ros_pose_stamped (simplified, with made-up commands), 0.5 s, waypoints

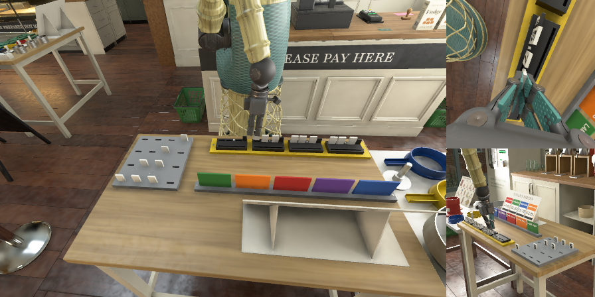R 593 -64 877, 10 -8 -99, 99 -12 11, 5. Base. Camera 1239 -171 1408, -72 -2 -69, 2 100 -6
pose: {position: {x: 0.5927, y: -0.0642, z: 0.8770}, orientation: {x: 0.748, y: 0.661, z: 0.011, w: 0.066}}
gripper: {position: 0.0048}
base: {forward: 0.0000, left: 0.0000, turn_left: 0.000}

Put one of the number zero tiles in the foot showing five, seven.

pose: {position: {x: 0.5922, y: -0.0622, z: 0.8703}, orientation: {x: 0.750, y: 0.657, z: 0.011, w: 0.066}}
gripper: {position: 0.0000}
